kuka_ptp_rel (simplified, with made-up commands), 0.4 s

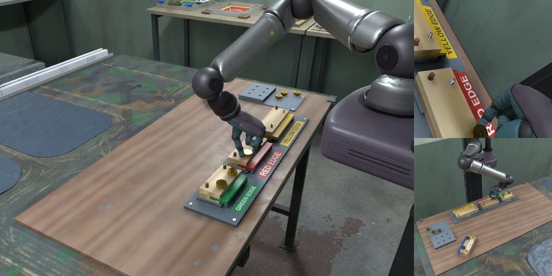R joints 26 82 63 105 109 -95 28, 373 57 58, 0 0 -100, -71 -71 0, 8, tips 11 31 124, 16 63 125, 7 45 63, -10 43 56, -22 41 51. Torso joints 778. Base. Camera -96 808 602, 55 -67 -50, -77 -64 1

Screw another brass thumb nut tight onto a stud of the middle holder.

PTP_REL {A1 2.97, A2 1.25, A3 1.06, A4 -2.19, A5 4.50, A6 1.57, A7 6.92}
GRIP(0.0)
SET_thumb({thumb_x 1.5, thumb_y 0.2, thumb_z -0.4})
SET_middle({middle_x 0.0, middle_y 0.0, middle_z -1.2})
